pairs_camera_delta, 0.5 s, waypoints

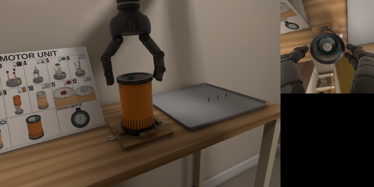R -17 -52 538, 7 94 32, 98 -13 15, 118, tips 0 -71 176, 15 70 178, -15 70 178. Base. Camera 307, -7 -94 -32

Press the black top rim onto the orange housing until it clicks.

position x=-2 y=-55 z=-25 rotation rx=+0.0 ry=+0.0 rz=-0.1 grip=+1 thumb thumb_x=+0 thumb_y=-1 thumb_z=+0 index index_x=+0 index_y=+1 index_z=+0 middle middle_x=+0 middle_y=+0 middle_z=+0 | base forward=+1 left=+0 turn_left=+0.0
